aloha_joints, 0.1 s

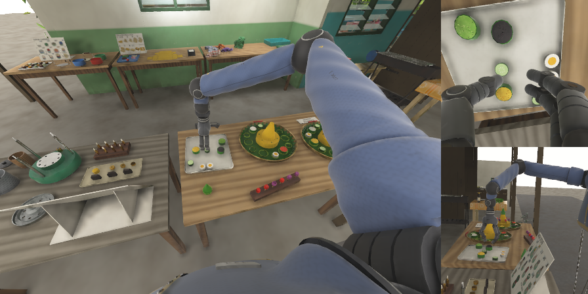R joints 100 23 -116 95 -67 7 -3, 792 -85 891, 0 -1 -100, -96 27 0, 41, tips 0 -33 176, 15 31 178, -15 31 178. Torso joints 726. Base. Camera 132 -21 1545, 68 -16 -72, -23 -97 0
[1.748, 0.410, -2.032, 1.656, -1.178, 0.123, -0.060, 0.27, 0.000, -0.033, 0.176, 0.015, 0.031, 0.178, -0.015, 0.031, 0.178, 0.726, 0.000, 0.000, 0.000]

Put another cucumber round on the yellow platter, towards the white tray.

[1.736, 0.347, -2.007, 1.671, -1.188, 0.120, -0.045, 0.27, 0.000, -0.032, 0.177, 0.015, 0.031, 0.178, -0.015, 0.031, 0.179, 0.726, 0.000, 0.000, 0.000]
